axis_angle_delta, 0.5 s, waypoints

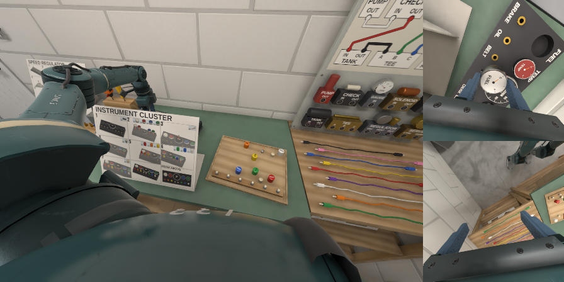R 314 -476 445, 0 0 -100, 0 100 0, 110. L 465 624 115, 0 0 -100, 83 55 0, 54. Base. Head 31 47. Camera 98 40 575, 58 35 -73, 52 -86 0

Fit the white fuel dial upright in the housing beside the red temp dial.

right position: 0.0 0.1 0.0
left position: 0.0 0.0 0.0; rotation: -0.87 -0.45 0.20 0.1; gripper: 4.4
base: -1.8 3.9 -2.0
head: -0.1 -0.1
